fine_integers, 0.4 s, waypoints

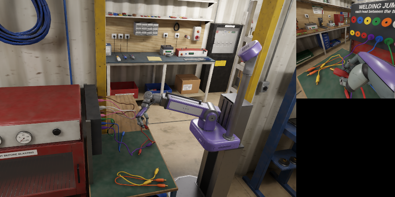R 575 10 259, -22 53 -82, 94 34 -4, 15, tips 15 32 122, 24 63 123, 6 60 123, -8 29 64, -17 31 56. Base. Camera 988 1286 1157, -28 -85 -45, -96 28 8
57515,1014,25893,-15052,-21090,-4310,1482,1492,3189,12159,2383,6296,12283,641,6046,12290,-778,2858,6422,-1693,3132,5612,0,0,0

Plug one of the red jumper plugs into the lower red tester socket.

55937,-3098,38192,-15422,-19924,-4961,0,1906,6088,10825,2116,4729,11840,556,4584,11576,-792,2858,6347,-1631,3109,5753,-1,6,0
